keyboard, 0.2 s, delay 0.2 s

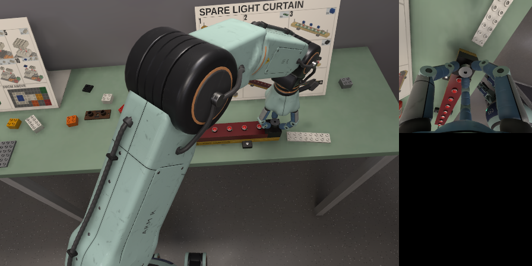R 176 650 432, 0 100 0, -13 0 -99, 29, tips 0 -22 147, 20 10 146, -20 11 146. Base. Camera 722, -6 85 53, 100 7 0

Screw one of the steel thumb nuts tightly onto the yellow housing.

> q24 z4 middle -1 1 0
